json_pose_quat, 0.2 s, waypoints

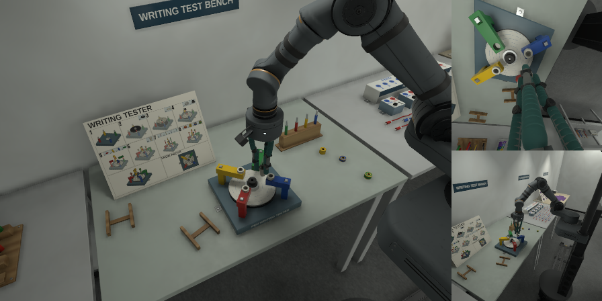R 490 236 184, 0 0 -100, -51 -86 0, 22. Base. Camera -19 559 786, 70 -28 -66, -43 -90 -7
{"arm": {"position": [0.490, 0.236, 0.184], "rotation": [0.000, 0.965, -0.263, -0.002], "gripper": 0.022}, "base": [0.000, 0.000, 0.000]}

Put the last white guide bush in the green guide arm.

{"arm": {"position": [0.541, 0.219, 0.186], "rotation": [0.001, 0.965, -0.263, 0.001], "gripper": 0.014}}
